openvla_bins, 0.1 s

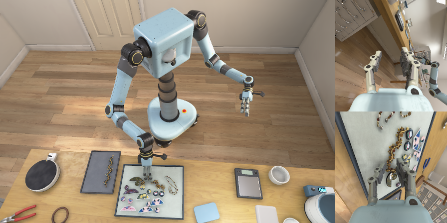R -101 359 1045, 5 93 36, -2 36 -93, 29. L 500 13 1232, -21 93 -29, -56 -36 -74, 50. Camera 1840, -6 -56 -83

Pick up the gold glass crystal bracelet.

128 129 129 128 128 128 41 128 128 128 128 128 128 124
